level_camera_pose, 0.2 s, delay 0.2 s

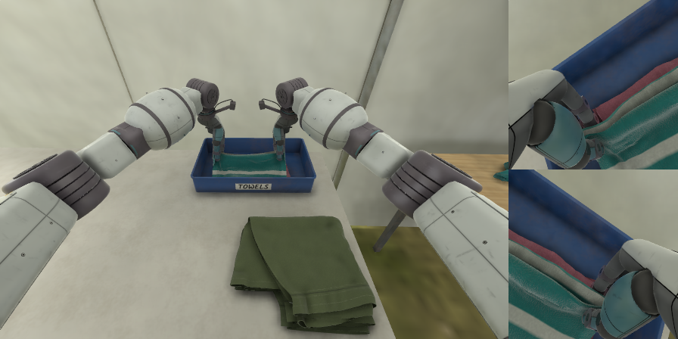R 101 477 678, 0 89 -46, 1 46 89, 4, tips 23 47 152, 29 71 154, 6 71 153. L -147 479 679, 0 89 -46, 0 -46 -89, 2, tips 22 -47 153, 30 -70 154, 6 -70 152. Base. Head 0 39. Camera 557, 0 63 78, 100 0 0
R525619420500589454501546589004t500500500i500500500m500500500 L463620420500589454500454411002t500500500i500500500m500500500 B500500500 E500500

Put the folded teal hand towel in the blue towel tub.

R525623425499587450500550587000t501522491i500487496m501495498 L464624425500587450500450413000t502477491i499514494m501503499
